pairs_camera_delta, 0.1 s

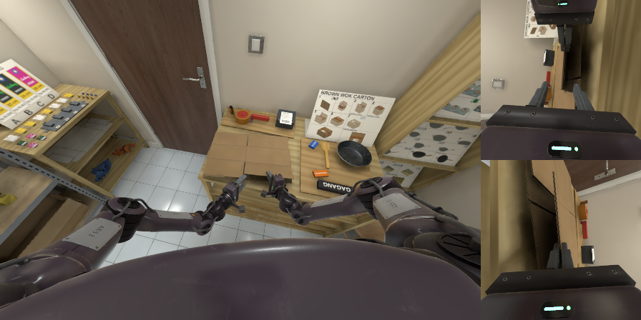R 150 76 861, -26 -52 81, 6 -85 -53, 3. L 15 106 806, 56 -52 65, -5 76 65, 50. Base. Head -6 56. Camera 1628, 0 -56 -83

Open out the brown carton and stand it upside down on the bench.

R: position x=+0 y=-17 z=-17 rotation rx=-0.3 ry=-0.1 rz=+0.3 grip=-3 | L: position x=+0 y=+0 z=-1 rotation rx=+0.8 ry=+0.2 rz=-0.2 | base forward=+0 left=+0 turn_left=+0.0 | head pan=-0.1 tilt=+0.0
